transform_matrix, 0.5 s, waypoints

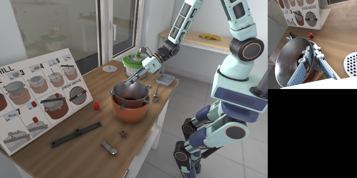R 493 280 132, 50 60 -62, 58 -77 -28, 10. Base. Camera 176 896 547, 35 -76 -55, -88 -46 8
matrix: 0.644 0.581 0.498 0.493 0.224 -0.765 0.604 0.280 0.732 -0.277 -0.623 0.132; gripper: 0.010
base: 0.000 0.000 0.000

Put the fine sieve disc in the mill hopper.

matrix: 0.642 0.582 0.499 0.492 0.222 -0.765 0.605 0.280 0.733 -0.278 -0.620 0.133; gripper: 0.030
